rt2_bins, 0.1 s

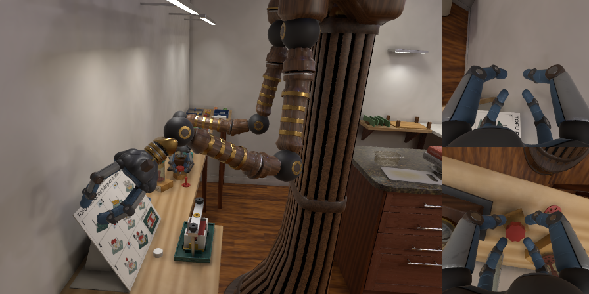R 570 -252 963, 0 0 -100, 51 86 0, 62, tips 0 -40 179, 41 0 179, 0 41 179, -41 0 179. L 608 719 1259, 61 56 -55, 21 56 80, 54, tips 0 37 178, 37 0 179, 0 -37 179, -37 0 178. Base. Camera 293 1374 1659, 3 -94 -33, -100 -5 4

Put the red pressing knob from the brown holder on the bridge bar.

0 128 128 128 128 128 128 185 128 131 128 125 128 128 128 125 128 131 128 128 128 128 128 128 128 128 185 128 128 128 128 128 128 128 128 128 128 128 128 128 128 128
